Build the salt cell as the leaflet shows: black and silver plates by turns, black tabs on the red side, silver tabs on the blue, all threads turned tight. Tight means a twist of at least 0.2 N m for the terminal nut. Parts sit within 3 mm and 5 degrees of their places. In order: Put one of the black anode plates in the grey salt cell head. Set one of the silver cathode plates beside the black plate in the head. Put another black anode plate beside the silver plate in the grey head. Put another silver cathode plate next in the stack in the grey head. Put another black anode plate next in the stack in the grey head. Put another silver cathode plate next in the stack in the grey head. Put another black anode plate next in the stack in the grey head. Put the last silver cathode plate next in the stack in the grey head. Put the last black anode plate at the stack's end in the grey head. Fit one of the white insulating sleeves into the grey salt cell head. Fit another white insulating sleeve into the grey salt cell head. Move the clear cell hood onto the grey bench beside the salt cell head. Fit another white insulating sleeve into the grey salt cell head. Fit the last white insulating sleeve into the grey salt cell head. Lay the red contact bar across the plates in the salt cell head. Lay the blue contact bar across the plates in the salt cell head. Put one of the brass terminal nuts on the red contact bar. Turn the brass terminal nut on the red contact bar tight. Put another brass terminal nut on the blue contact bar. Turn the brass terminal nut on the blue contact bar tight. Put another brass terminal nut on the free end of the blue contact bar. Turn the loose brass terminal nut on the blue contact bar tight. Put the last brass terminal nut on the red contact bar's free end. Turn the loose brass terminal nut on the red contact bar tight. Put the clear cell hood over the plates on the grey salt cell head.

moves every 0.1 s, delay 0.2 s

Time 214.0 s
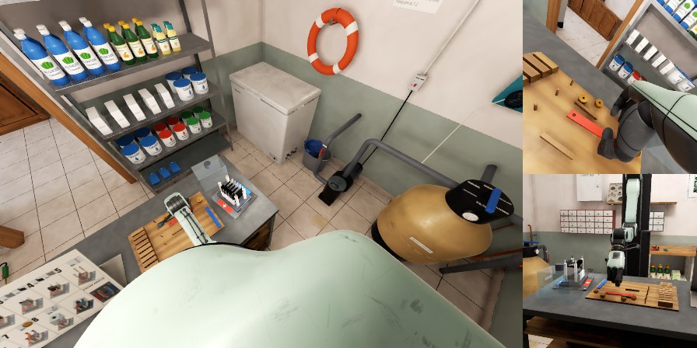C555 R387727340500600500430500571017t522531629i523581630m508553589r487548580e469665258

R501516500500500500500
R500512499
R500510500
R500509500
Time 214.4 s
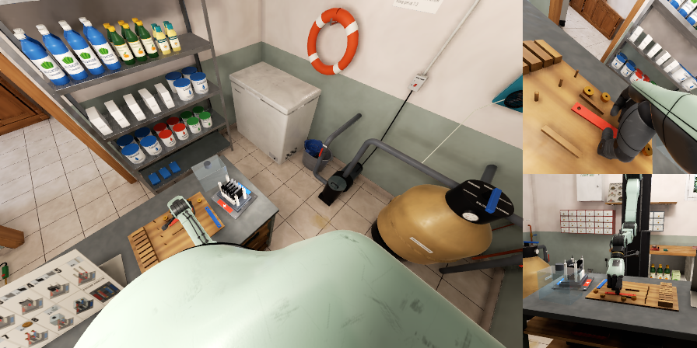C555 R387734340500600500429500571017t522531629i523581630m508553589r487548580e469665259

R500505500
R500502500
hold
Rt500501500i500499501
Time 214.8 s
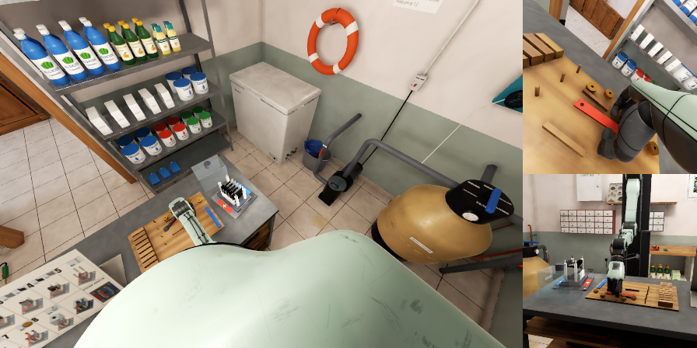C555 R387738340500600500429500571016t522531629i523581630m508553589r487548580e468665259

Rt500504500i500496501
hold
Rt500504500i501495500
Ri501495500
Rt500502500i501495500
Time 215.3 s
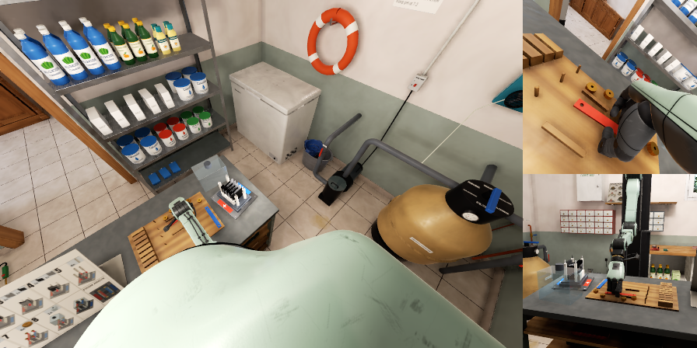C555 R386737340500600500429500571012t522534629i523578630m508553589r487548580e468665259

Rt500497500i500496501
Ri500496501
Ri500496501
Ri501495500
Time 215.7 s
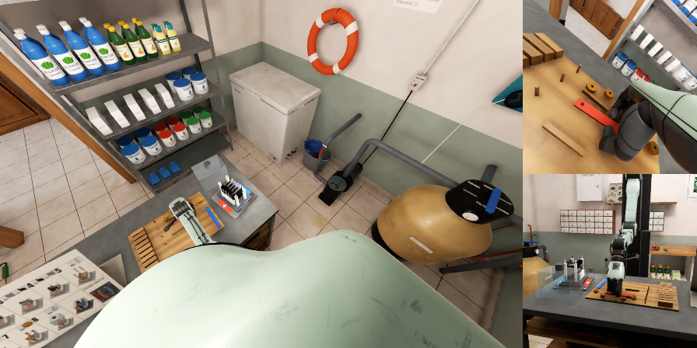C555 R387737340500600500429500571008t522535629i524572630m508553589r487548580e468665259

Ri501495500
Ri501495500
Rt500502499i500499499r500500499
Rt500505498i500498498m500500498r500500497
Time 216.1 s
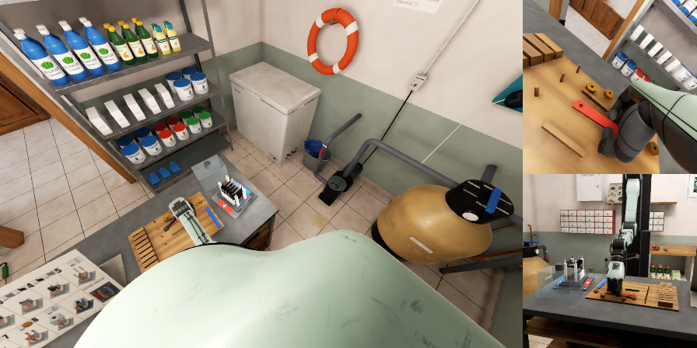C555 R387737340500600500429500571008t523533629i525567631m508553589r487548580e468665259

Rm500500496r500500496
Ri500496499
Rt500504499i501494498m500500496r500500496
Rt500504498m500500496
